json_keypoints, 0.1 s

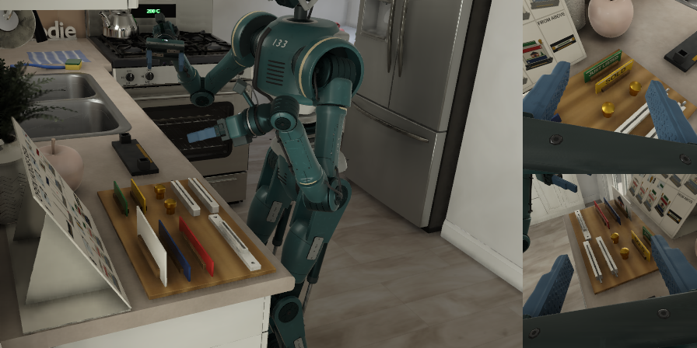R 385 -130 296, 28 92 -27, 96 -27 6, 77. L 426 279 234, 66 -64 -39, -73 -66 -16, 75. Base. Camera 880 1464 696, -42 -81 -40, -90 44 6
{"right": {"points": [351.1, -240.4, 328.7, 337.9, -116.6, 293.5, 431.1, -143.0, 299.4]}, "left": {"points": [346.7, 356.4, 280.4, 391.1, 248.0, 226.2, 461.0, 310.9, 241.1]}, "base": [0.0, 0.0, 0.000]}

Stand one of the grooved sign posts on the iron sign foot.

{"right": {"points": [357.8, -183.4, 304.2, 355.8, -67.3, 261.0, 415.6, -81.1, 264.8]}, "left": {"points": [390.1, 385.6, 273.6, 427.7, 291.8, 202.3, 477.6, 323.0, 212.7]}}
